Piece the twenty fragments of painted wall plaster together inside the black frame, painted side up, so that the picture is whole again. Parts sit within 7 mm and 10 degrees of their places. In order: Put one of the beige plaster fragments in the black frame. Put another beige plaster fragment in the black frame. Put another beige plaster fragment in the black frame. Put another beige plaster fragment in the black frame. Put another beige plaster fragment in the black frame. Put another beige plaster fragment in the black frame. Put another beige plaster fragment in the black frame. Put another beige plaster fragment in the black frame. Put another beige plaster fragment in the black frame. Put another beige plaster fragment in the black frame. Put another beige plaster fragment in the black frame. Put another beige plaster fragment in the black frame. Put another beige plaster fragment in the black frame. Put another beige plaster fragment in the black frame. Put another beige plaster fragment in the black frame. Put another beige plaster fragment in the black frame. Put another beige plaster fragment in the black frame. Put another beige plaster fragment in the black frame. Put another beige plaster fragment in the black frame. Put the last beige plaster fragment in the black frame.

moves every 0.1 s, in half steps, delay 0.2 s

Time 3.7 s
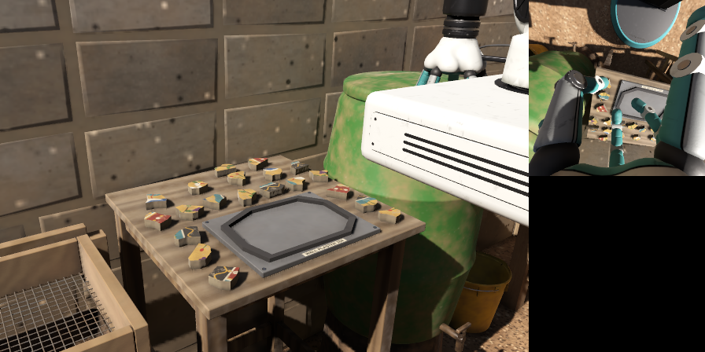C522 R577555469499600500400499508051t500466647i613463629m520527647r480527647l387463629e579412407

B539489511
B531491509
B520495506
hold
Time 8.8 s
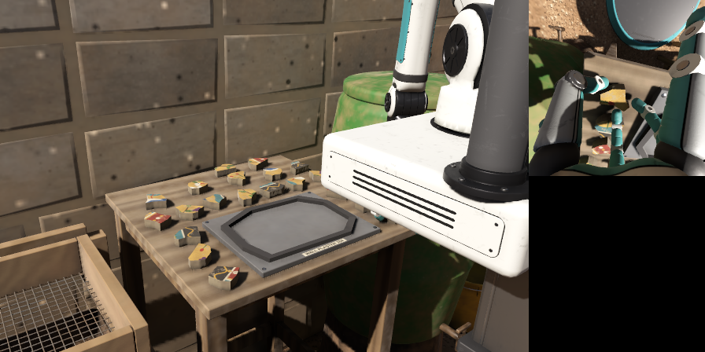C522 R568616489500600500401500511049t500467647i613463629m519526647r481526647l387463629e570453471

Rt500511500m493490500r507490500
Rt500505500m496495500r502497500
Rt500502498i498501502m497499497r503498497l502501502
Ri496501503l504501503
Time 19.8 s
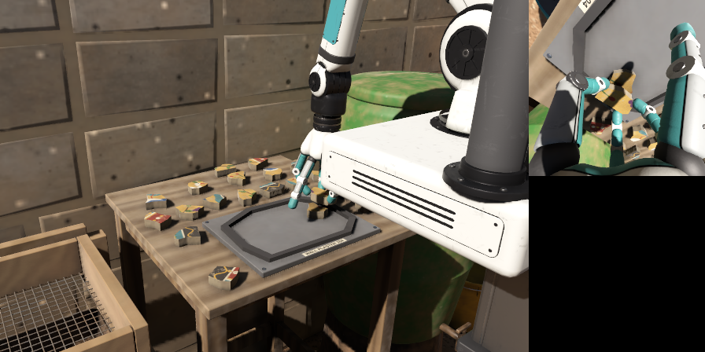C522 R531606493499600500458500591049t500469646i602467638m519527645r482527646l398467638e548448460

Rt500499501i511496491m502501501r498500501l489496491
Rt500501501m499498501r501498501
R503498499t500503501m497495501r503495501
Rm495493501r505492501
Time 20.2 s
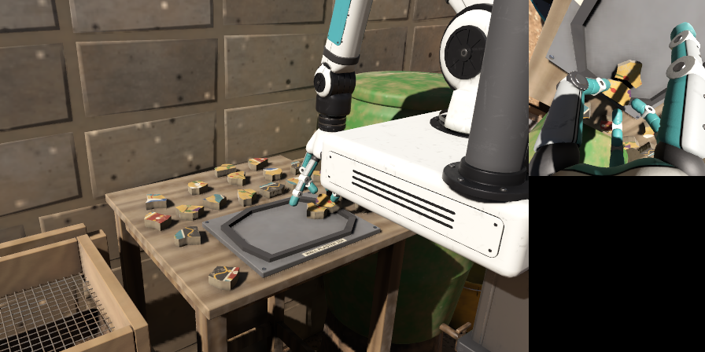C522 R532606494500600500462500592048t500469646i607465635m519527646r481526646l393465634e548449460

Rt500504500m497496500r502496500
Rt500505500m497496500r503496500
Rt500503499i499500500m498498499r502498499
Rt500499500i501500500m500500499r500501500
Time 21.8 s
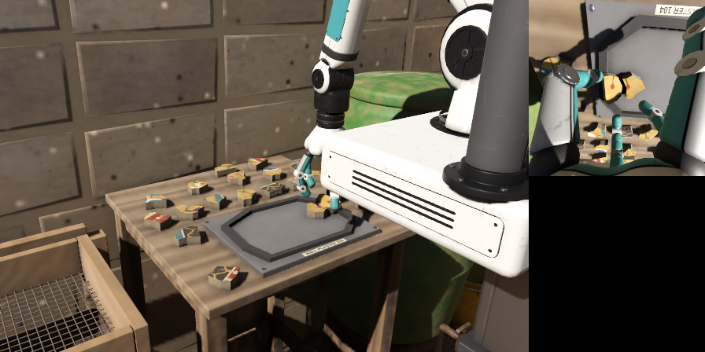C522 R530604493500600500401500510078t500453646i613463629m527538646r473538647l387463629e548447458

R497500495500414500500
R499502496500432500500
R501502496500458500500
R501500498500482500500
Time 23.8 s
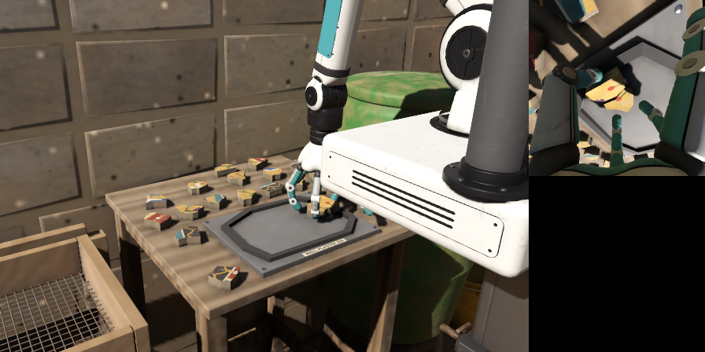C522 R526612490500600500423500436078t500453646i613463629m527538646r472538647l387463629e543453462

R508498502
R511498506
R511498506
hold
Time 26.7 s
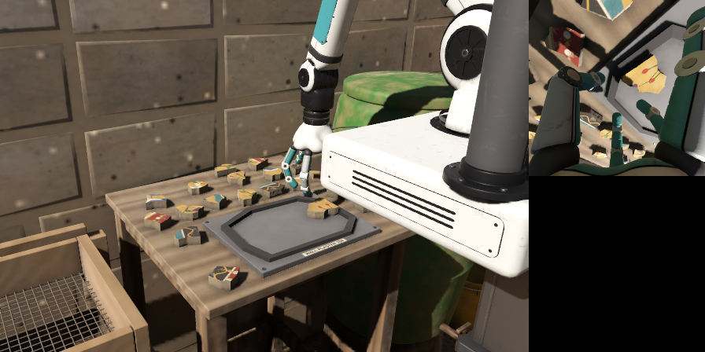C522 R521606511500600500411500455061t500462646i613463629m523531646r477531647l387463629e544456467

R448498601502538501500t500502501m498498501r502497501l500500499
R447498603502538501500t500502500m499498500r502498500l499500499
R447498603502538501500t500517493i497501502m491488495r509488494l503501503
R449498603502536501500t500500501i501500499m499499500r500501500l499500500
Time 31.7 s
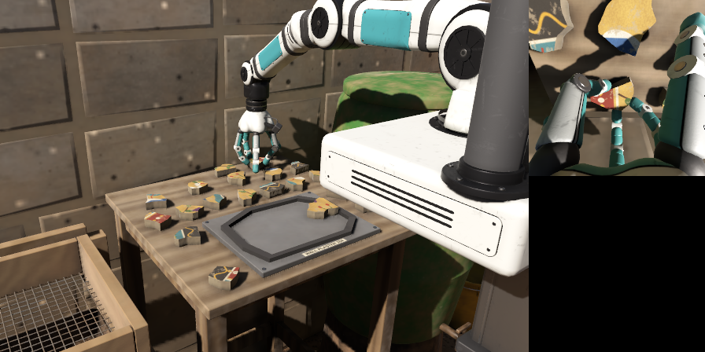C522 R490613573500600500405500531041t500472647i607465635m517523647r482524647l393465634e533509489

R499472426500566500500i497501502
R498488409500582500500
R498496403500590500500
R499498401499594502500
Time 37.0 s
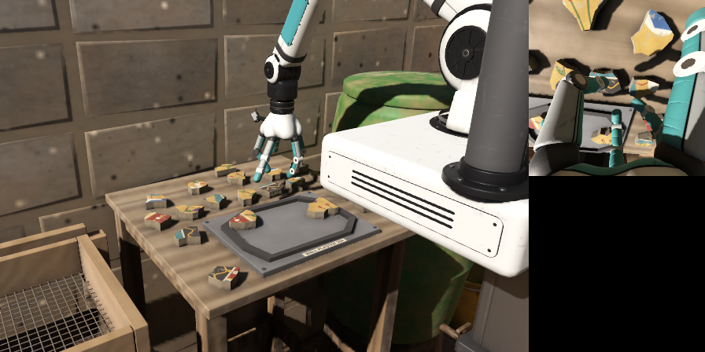C522 R508606534500600499598500481051t500467647i612464629m520527647r480527647l387463629e540468476

R544502611502490501500
R537512592503492499500
R528522568503494499500
R514516534
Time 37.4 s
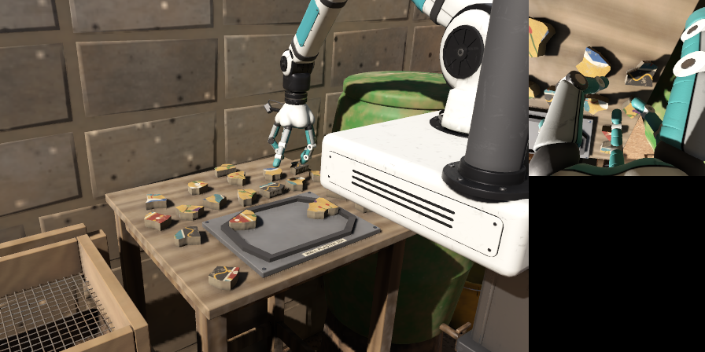C522 R518606559500600499599500490051t500467647i612464629m520527647r480527647l387463629e546481486

R505504510
hold
hold
hold
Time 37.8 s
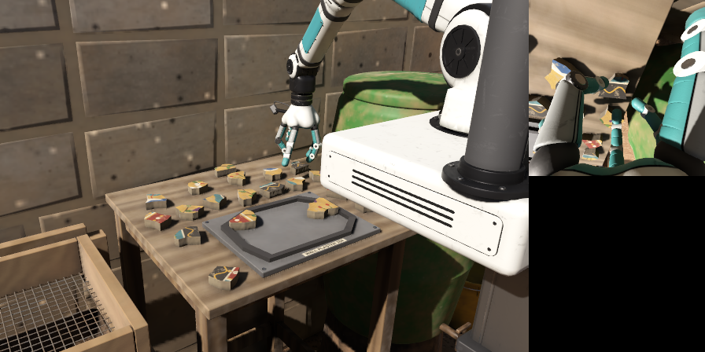C522 R521609566500600500600500491051t500467647i612464629m520527647r480527647l387463629e547485488

hold
R499498497
hold
hold
R501500498
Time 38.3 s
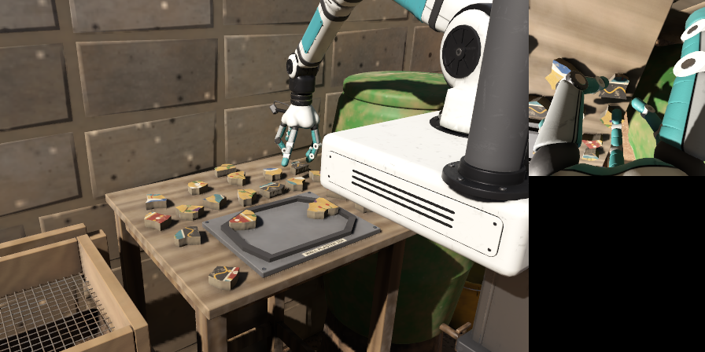C522 R520609566500600500600500491051t500467647i612464629m520527647r480527647l387463629e546485488

hold
R501498498
R501506498
R501524498
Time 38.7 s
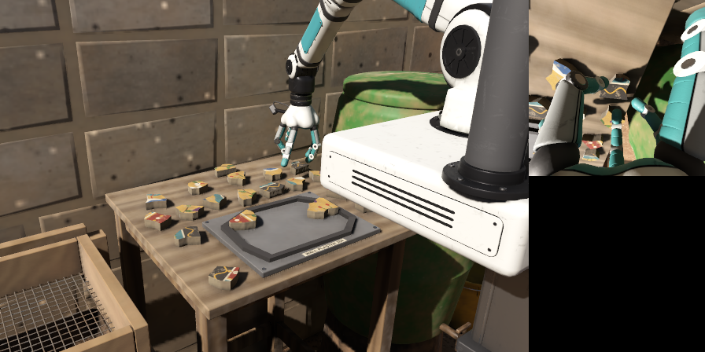C522 R520609566500600500600500491051t500467647i612464629m520527647r480527647l387463629e546485488

R503532499
R502526501
R503514499
R501504498
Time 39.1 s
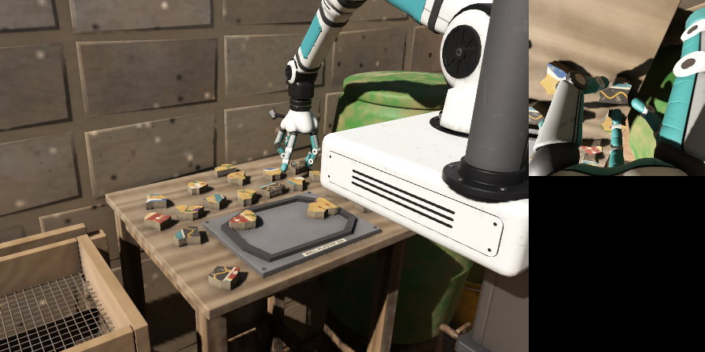C522 R520615566500600500600500491051t500467647i612464629m520527647r480527647l387463629e546489490

hold
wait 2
Rt500504500m496496500r503497500
Rt500508500m494493500r505494500
Rt500511500m493491500r506492500
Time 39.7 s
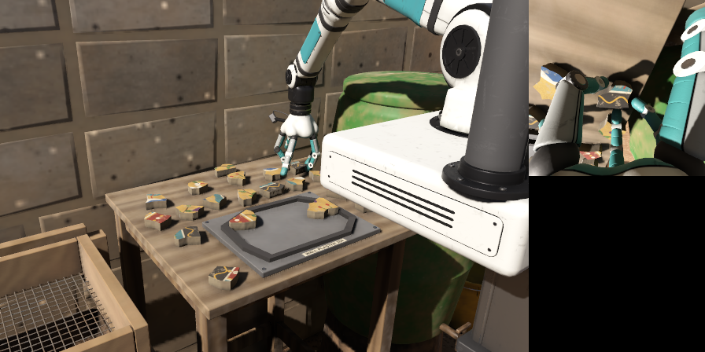C522 R520616566500600500600500491050t500467647i612464629m520527647r480527647l387463629e546490490

Rt500511499m493490499r507491499
Rt500505499m498498498r502497499
Rt500504497i498501502m497497497r503497497l502501502
Ri495502504l504502504
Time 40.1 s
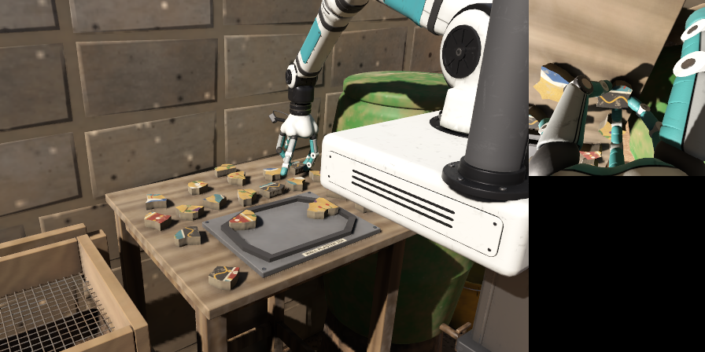C522 R520616566500600500600500491035t500475648i612464629m515520649r484521648l387463629e546490490

Rt500503498i494502505l505502504
R503484499i494502505l504501504
R503460499
R501446484i496501503l505501504
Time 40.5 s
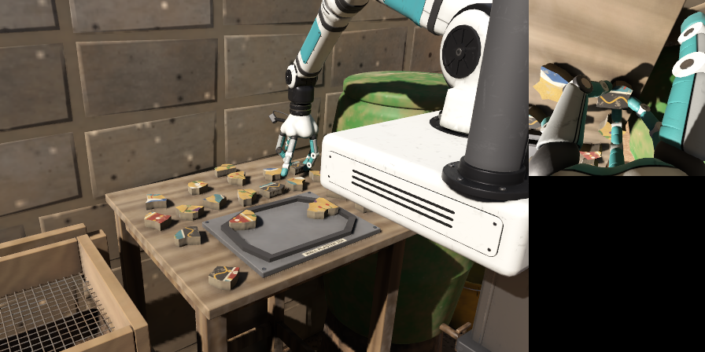C522 R520616566500600500600500491036t500475647i608465633m515520647r484522647l391465633e546489489

R502450456i496501503r503497499l503501503
R501466427498502499500
R501482401498504499500
R502494385500506500500l499500499
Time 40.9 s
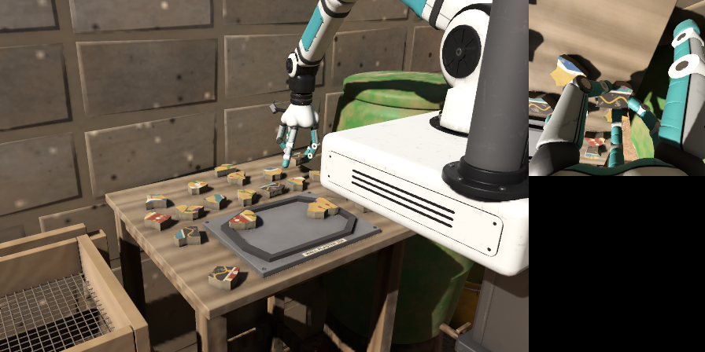C522 R520606560500600501600500491036t500475647i603467637m515520647r484522647l395465636e546477484

R503498381500506500500
R503498381497506501500
R503498383497504501500
R503500383500504500500
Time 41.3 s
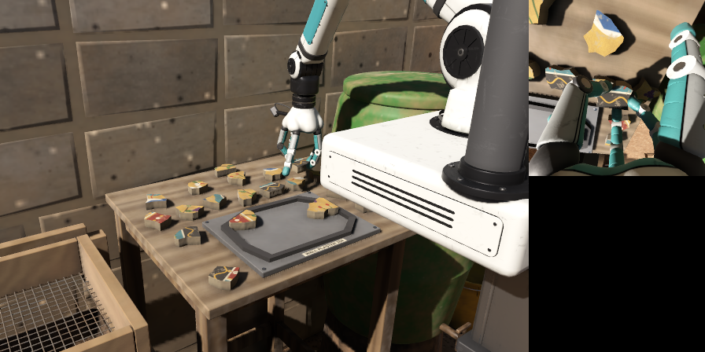C522 R520605535500600501599500487036t500475647i602467638m515520647r484522647l397466637e545462474

R503500381500506500500m497498499
R503498381498506499500
R503498383498504499500
R503498383498504499500
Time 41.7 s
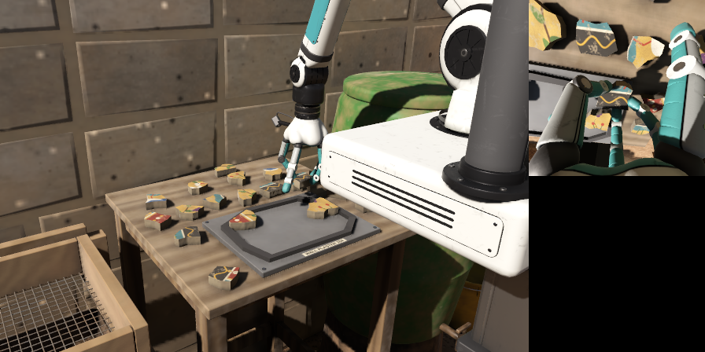C522 R520605510500600501599500483036t500475647i602467638m515520647r484522647l397466638e544453463

R504498384497506501500
R504498384499506502500
R504498384500504500500
R503500394498504499500
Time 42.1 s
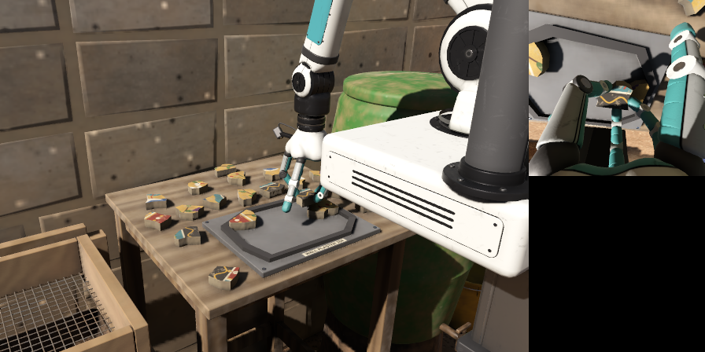C522 R520605484500600500598500479036t500475647i602467638m515520647r484522647l397466638e541447453

R503504415
R503506446
R503502478499502502500
hold
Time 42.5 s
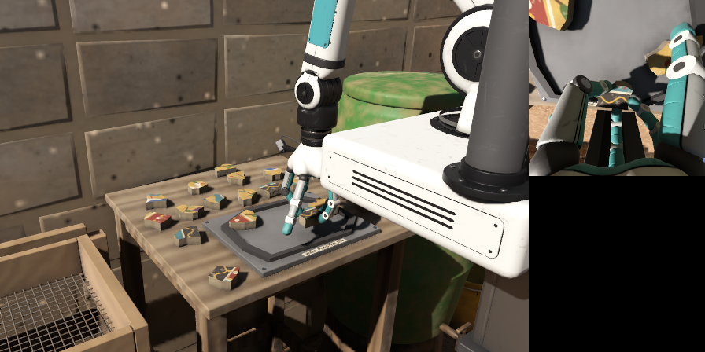C522 R520606464500600500597500477036t500475647i602467638m515520647r484522647l397466638e537444446

hold
hold
Rm496498499r504497498
hold
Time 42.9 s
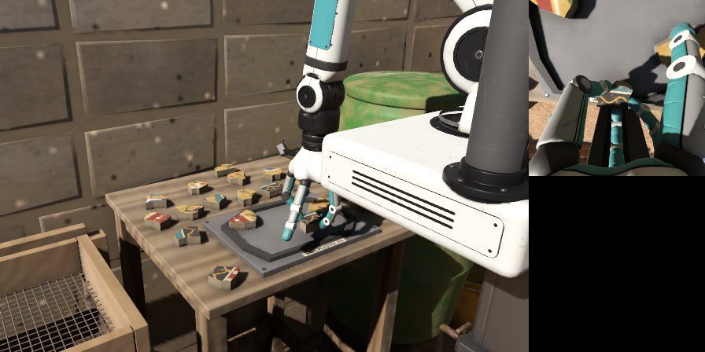C522 R520606462500600500597500476036t500475647i602467638m515520647r484522647l397466638e537444446

R504498501
hold
hold
hold
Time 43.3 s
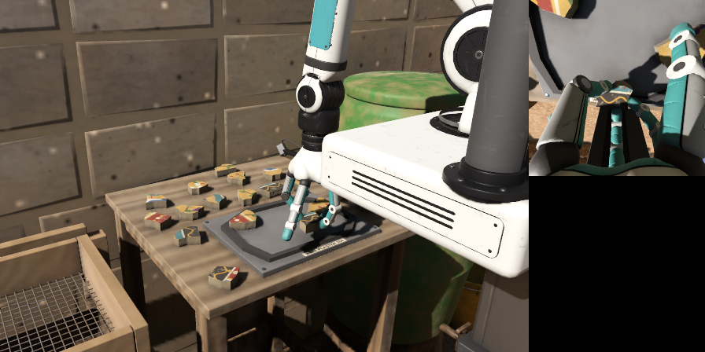C522 R520606462500600500597500476036t500475647i602467638m515521648r484522647l397466638e537444446

R503504499500496500500
R504510499500494500500
R504514501
R502514501
R503520499
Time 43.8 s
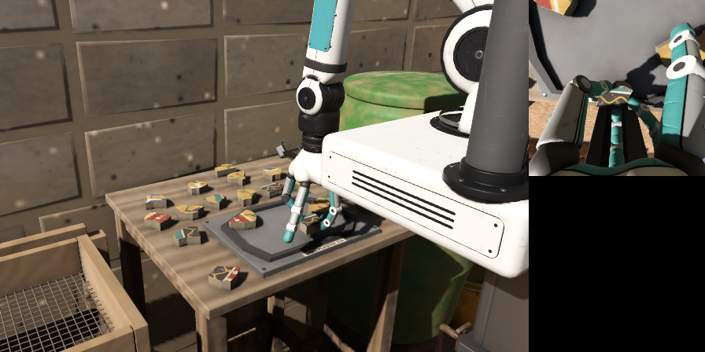C522 R520608462500600500598500479036t500475647i602467638m515521648r484522647l397466638e536446447

R503522499
R503514499
hold
hold
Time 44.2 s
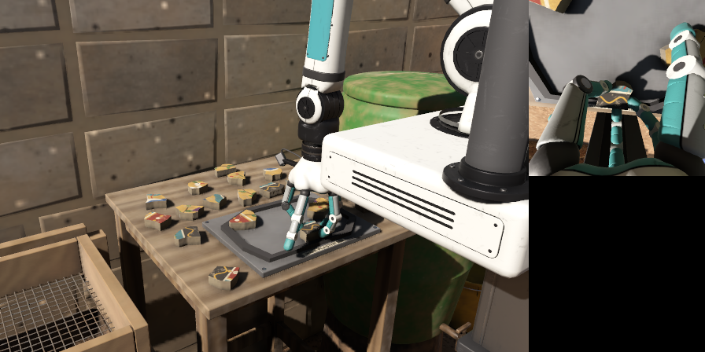C522 R520612462500600500598500479036t500475647i602467638m515521648r484522647l397466638e533449450

R504498499
hold
hold
R503500499t500502499m498499499r502499499l498499499
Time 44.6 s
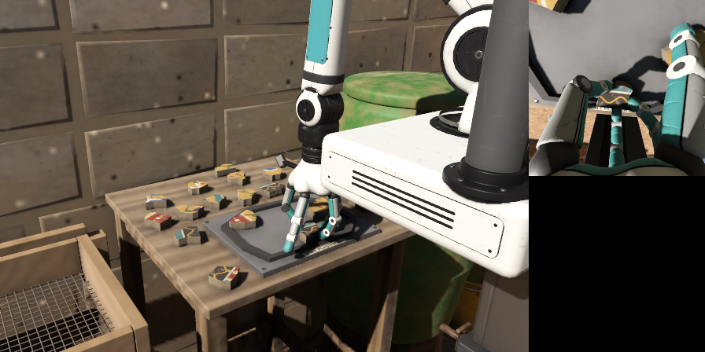C522 R520613462500600500598500479036t500475647i602467638m515521648r484522647l397466638e533449450

Rt500499500m500499500r501500500l499500500
R502500501m500501500r500501500
Rm500501500r499501500
R502496501500500500500t500499500m500502500
R503492499m501502500r499502500
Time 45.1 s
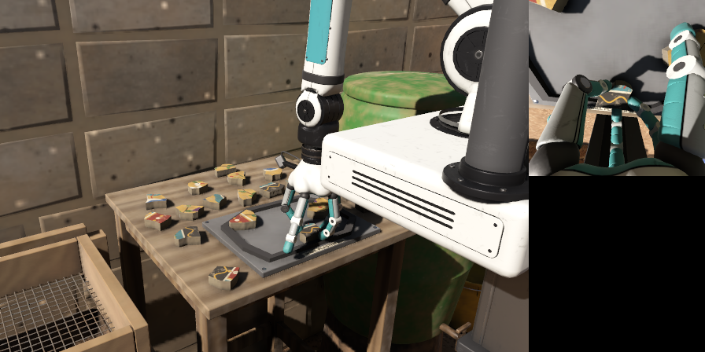C522 R520613462500600500598500479038t500473647i602467638m516521648r484522647l397467637e532450451

R503480499t500495500i501500500m503504500r497504500
R503470503t500493500i506498496m505507499r496506500l494498495
R496468526500504500500t500491500i508497494m506507499r495507500l495498496
R486474554500510500500i506498495m504505499r497504499
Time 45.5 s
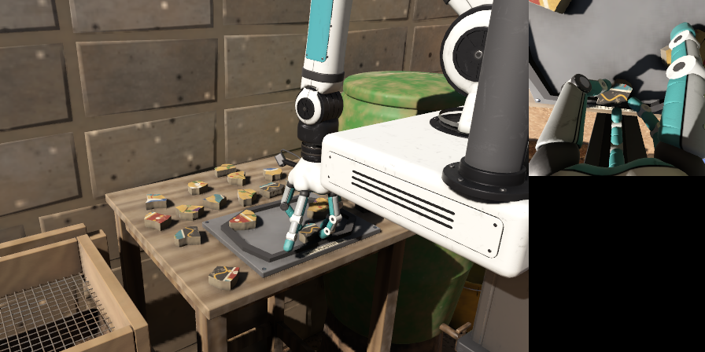C522 R520610463500600500598500479044t500470647i603467638m517524648r482525647l397467638e535447448

R476486585500516500500i504499496r499502500l496499497
R472496605500520500500t500499499i504499496l496499496
R469498614500522500500l496499496
R469498614500522500500i502499498
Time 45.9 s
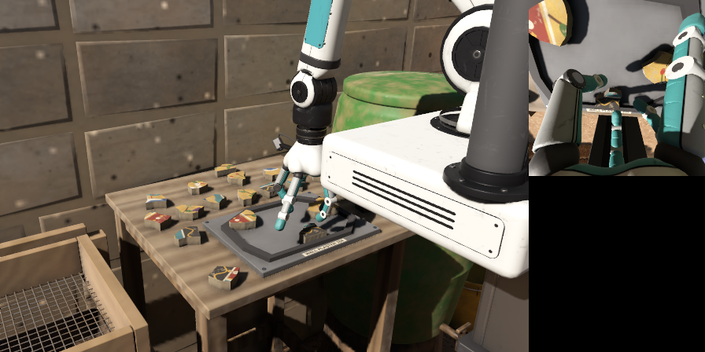C522 R516606476500600500595500470058t500463647i609465633m522530647r478530647l393465634e538448452

R469498614502522501500l494498495
R469498614502522501500
R469498614502522501500
R469500608500520500500i504499496
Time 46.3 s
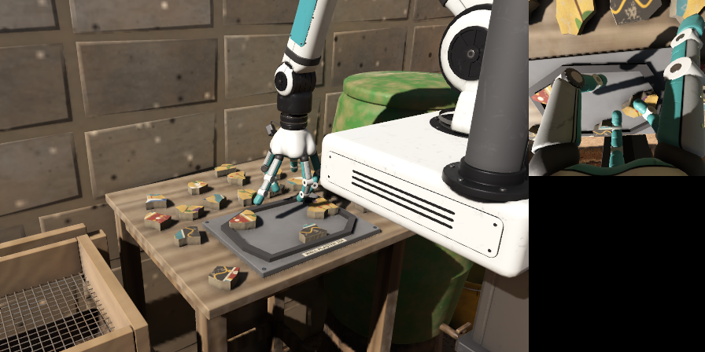C522 R509606502500600500589500455058t500463646i608465634m522530647r478530647l392465633e538455462

R475512591500516500500
R482522568502514501500l498499498
R493516535
R499504510
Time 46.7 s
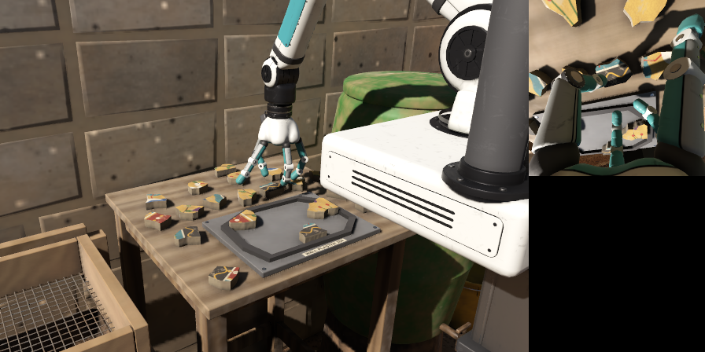C522 R503608523500600499582499443058t500463646i608465634m522530647r478530647l389464631e536466471

hold
hold
R501516498
R501532498
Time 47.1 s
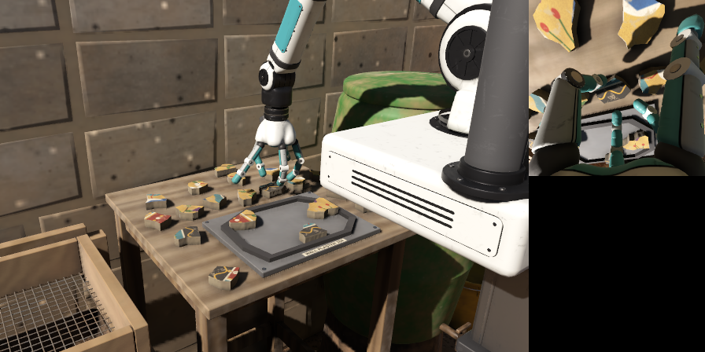C522 R502609526500600500581500441058t500463646i608465634m522530647r478530647l387463629e535467472

R503532499
R503520499
R503510497
hold
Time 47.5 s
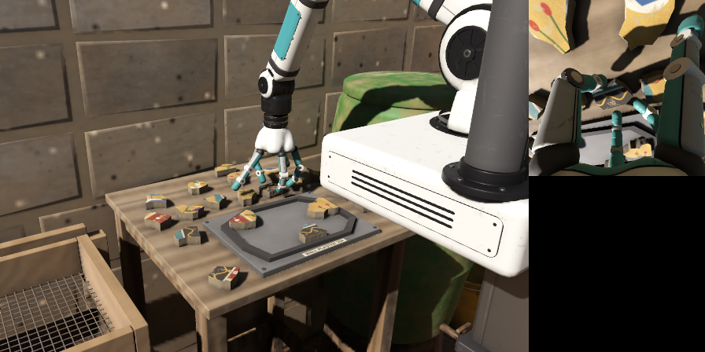C522 R502615526500600500581500441058t500463646i608465634m522530647r478530647l387463629e534471474

R503498499
hold
Rt500501500i505498495m499499500r501498500
Rt500504500m497496500r503495500
Rt500508500m495493500r505493500
Rt500510500m494491500r506491500
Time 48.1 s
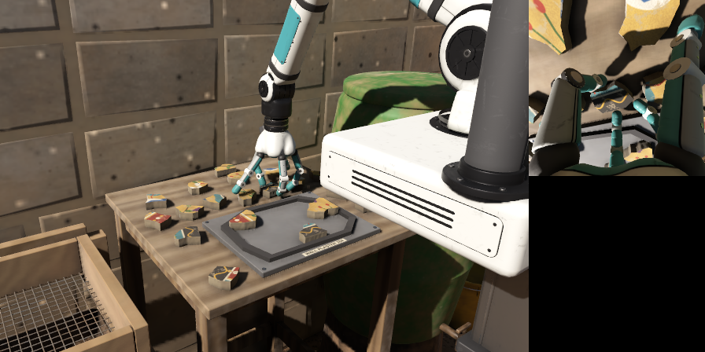C522 R502616526500600500581500441057t500463646i608465633m521529647r479529647l387463629e534471474

Rt500511500m493491500r507490500
Rt500504500m499499499r502497499
Rt500502498i502499498m498497498r502497497l502501501
Ri501500500l504501503
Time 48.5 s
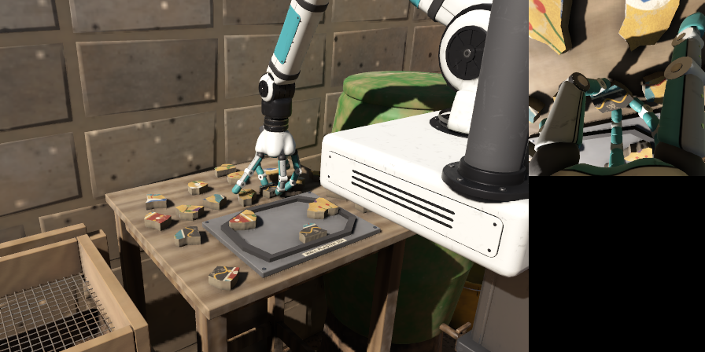C522 R502616526500600500581500441042t500471648i609464633m517524648r483523649l387463629e534471474

Ri499501501m498497498l504501504
Rr502498499l502501502
R503494499i497501502m499498499r501498499
R502472501
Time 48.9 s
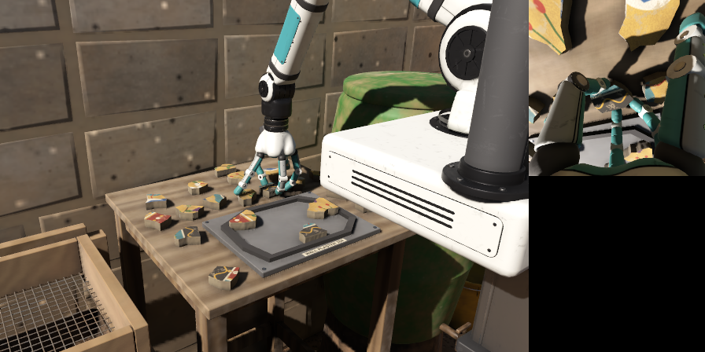C522 R502616526500600500581500441043t500469647i608465633m517524647r483523646l393465634e534471474

R503450497i496501503l501500500
R514448475500502500500i496501503
R528458452
R543476428500504500500l504501503
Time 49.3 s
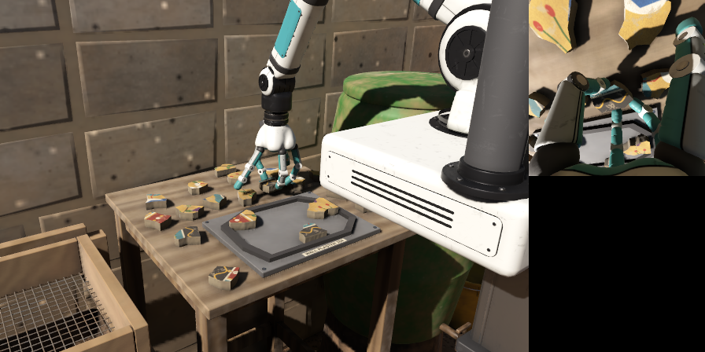C522 R503609525500600500581500441043t500469647i605466636m517524646r483523646l394466635e536464471

R553490410
R558498401500504500500
R558498401
R558498401498504499500
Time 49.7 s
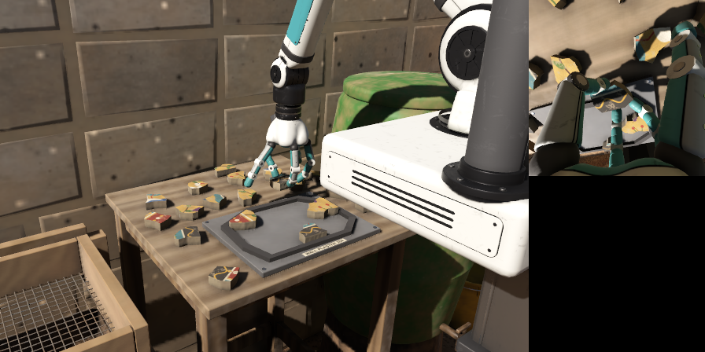C522 R512605509500600500579500439043t500469647i602467638m517524646r483523646l397466637e540454463

R558498401498504499500
R560500402498504499500
R556500405500504500500
R547502421
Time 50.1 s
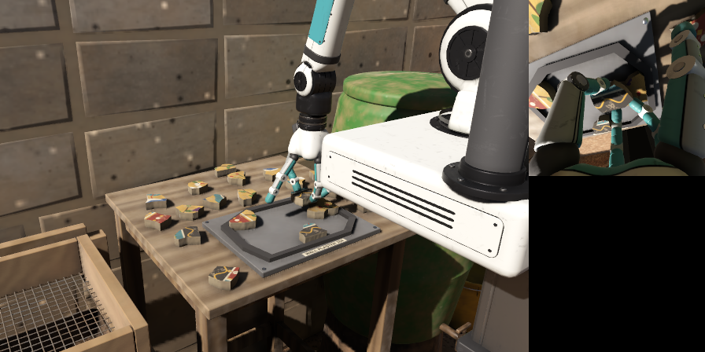C522 R524605487500600500577500437043t500469647i602467638m517524646r483523646l398467638e544447455

R534504442498502499500
R519504468t500504498m500497499r500498499
hold
hold
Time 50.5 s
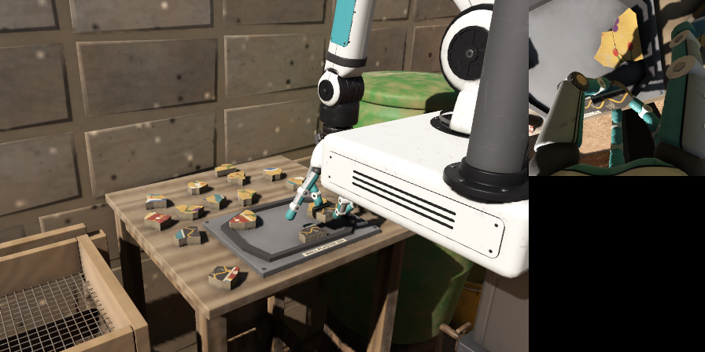C522 R533606471500600500576500435043t500469646i602467638m517524646r483523646l398467638e545444452

hold
R504504499500498500500
R505508497
R504510499500498500500
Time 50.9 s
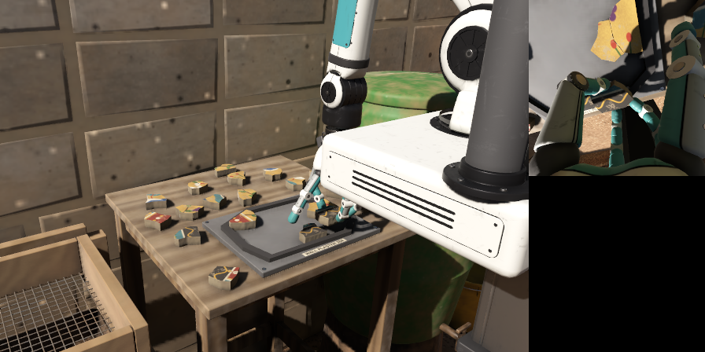C522 R533606471500600500576500435043t500470646i602467638m518524646r483523646l398467638e545445452

R503512499
R501510498
R499508497
R501512498
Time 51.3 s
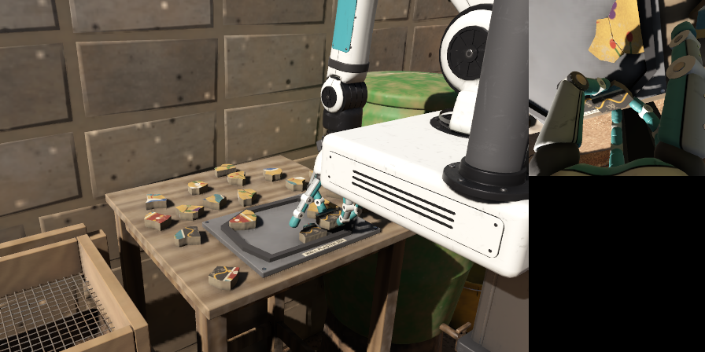C522 R533609471501600500577499436043t500470646i602467638m518524646r483523646l398467638e543447455

R503516499
R503510499
R503502499
hold
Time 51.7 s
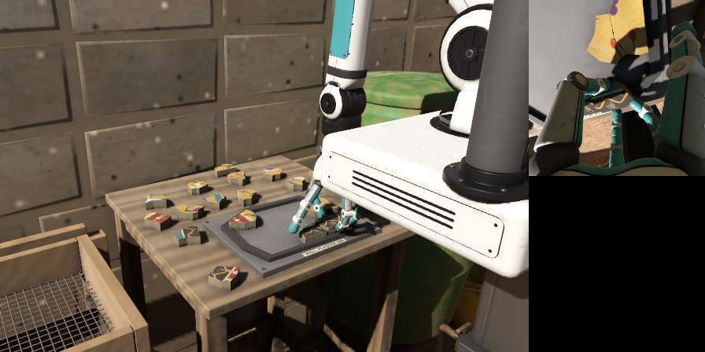C522 R533612471501600500577499436043t500470646i602467638m518523646r483523646l398467638e542449457

hold
R502500501t500503499m499498499r500498500
R502502501t500501500m500499500r500499500
Rt500499500m500501500r500501500
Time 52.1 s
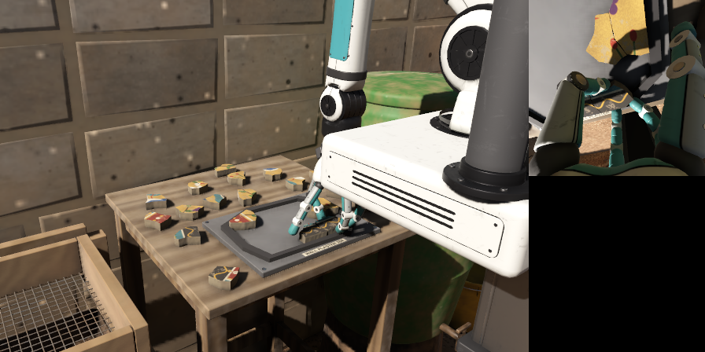C522 R533612471500600500577499436043t500470646i602467638m518523646r483523646l398467638e542449457

R503498499m501501500r500501500
R503496499t500499500r499501500
R503492499t500499500m501501500r499501500
R503480499t500497500m502503500r498503500
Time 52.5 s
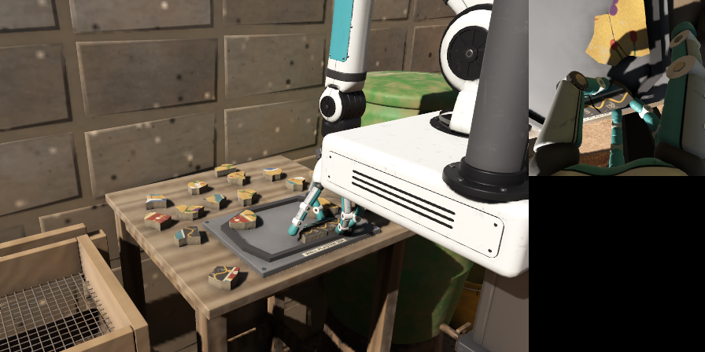C522 R533613471500600500577499436046t500468646i602467638m518525647r483524647l398467638e542449457

R498470499500496500500i502499499m503504500r497504500l498499499
R477468505500478500500i506498495m502503500l494498495
R452474512500456500500t500499500i507498494l492498494
R422486519499434502500i504499496l496499496
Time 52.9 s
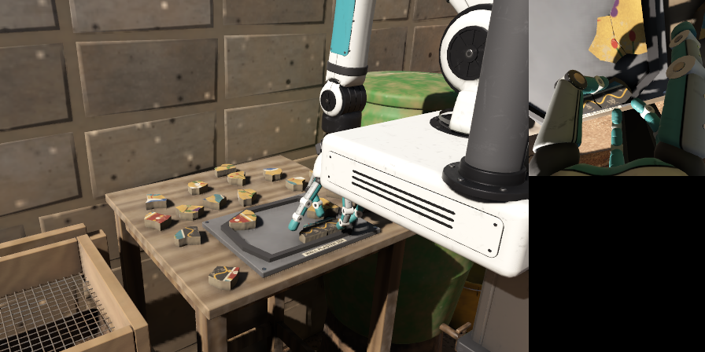C522 R532608471501600500579499439052t500466646i604466637m520527647r480527647l396466637e543446453

R402496523499418502500i503499497l496499496
R395498525500410500500i504499497l496499497
R395498525500408500500
R395498525499408502500
